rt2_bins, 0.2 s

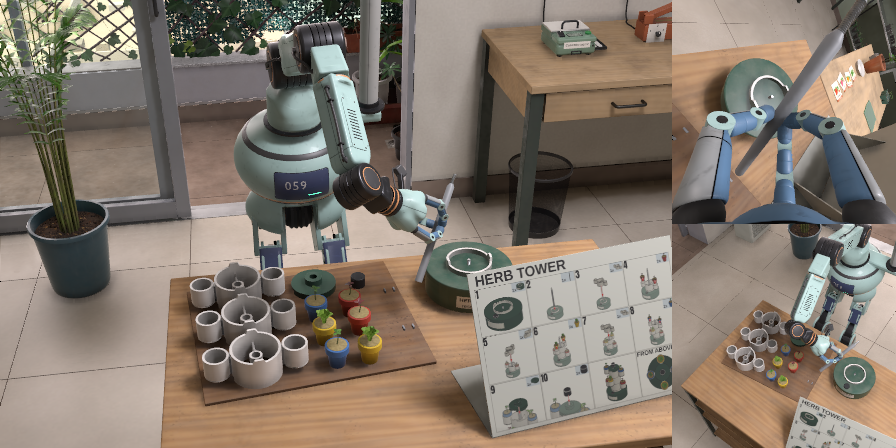R 544 238 198, -28 74 -61, 81 53 27, 8, tips 0 -20 145, 4 5 142, -7 5 142. Base. Camera 2030 -200 1142, -85 12 -52, 16 99 -2

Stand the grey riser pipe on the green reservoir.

0 125 143 137 151 155 119 248 128 128 128 128 128 128 128 128 128 128 128 128
